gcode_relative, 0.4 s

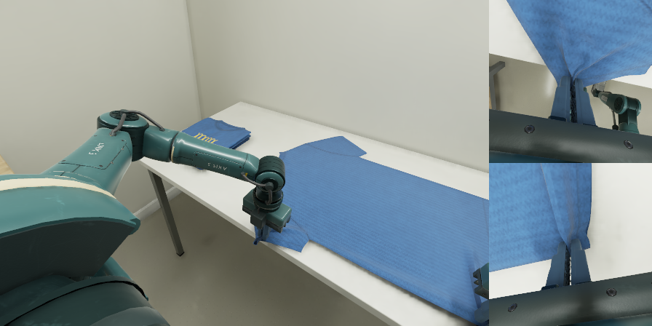R 512 -234 833, -1 0 -100, 0 -100 0, 4. L 407 222 834, -1 1 -100, 0 -100 -1, 4. Base. Head 37 37. Camera 98 52 1336, 63 48 -61, 60 -80 0

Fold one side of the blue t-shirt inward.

T1 G91 G1 X-30.6 Y1.0 Z1.3 A0.0 B0.0 C0.0 S5.5
T2 G91 G1 X-28.7 Y-0.9 Z0.9 A0.0 B0.0 C0.0 S0.0
